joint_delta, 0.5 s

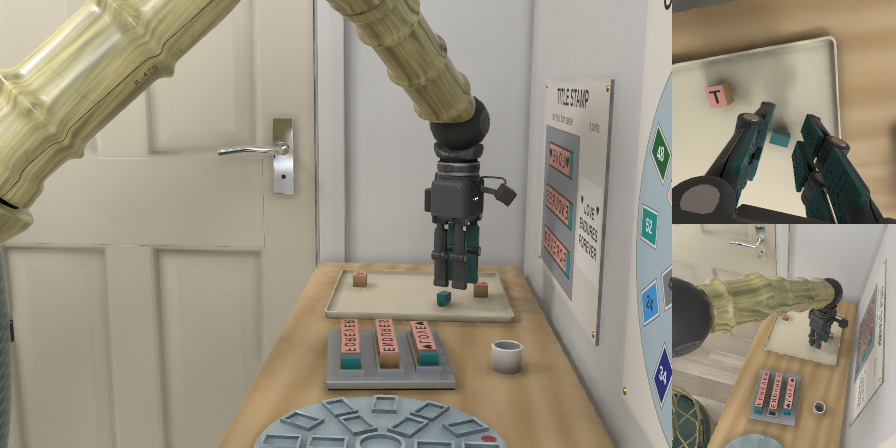R joints 136 7 26 86 -27 -58 89, 830 -78 858, 0 0 -100, -86 -51 0, 30. Torso joints 419. Camera 147 -1005 1150, 45 87 -18, 89 -46 -1

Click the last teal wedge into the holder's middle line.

R489498494507497519516500
